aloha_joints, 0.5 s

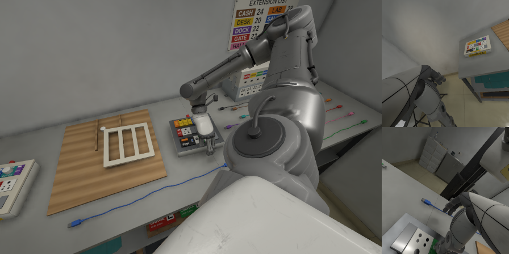R joints 60 96 -92 120 124 -72 -124, 317 -459 74, -4 3 -100, -80 60 5, 75, tips 11 5 134, 26 96 136, 7 96 135, -11 44 71. L joints 35 138 -59 133 103 -20 18, 406 562 310, 0 0 -100, -100 0 0, 104, tips 9 10 133, 25 -112 135, 6 -113 135, -11 -113 131. Torso joints 782. Base. Head -52 46. Camera 101 -64 642, 42 -55 -72, -79 -61 0
[0.619, 2.400, -1.035, 2.315, 1.798, -0.342, 0.317, 1.00, 0.009, 0.010, 0.133, 0.025, -0.112, 0.135, 0.006, -0.113, 0.135, -0.011, -0.113, 0.131, 1.054, 1.681, -1.604, 2.095, 2.158, -1.257, -2.159, 0.72, 0.011, 0.005, 0.134, 0.026, 0.096, 0.136, 0.007, 0.096, 0.135, -0.011, 0.044, 0.071, 0.782, 0.000, 0.000, 0.000, -0.916, 0.801]

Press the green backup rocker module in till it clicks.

[0.608, 2.397, -1.019, 2.317, 1.780, -0.346, 0.341, 1.00, 0.009, 0.010, 0.133, 0.025, -0.112, 0.135, 0.006, -0.113, 0.135, -0.011, -0.113, 0.131, 1.062, 1.635, -1.665, 2.053, 2.144, -1.220, -2.191, 0.73, 0.012, 0.005, 0.133, 0.026, 0.096, 0.136, 0.007, 0.097, 0.135, -0.011, 0.044, 0.071, 0.781, 0.000, 0.000, 0.000, -0.914, 0.801]
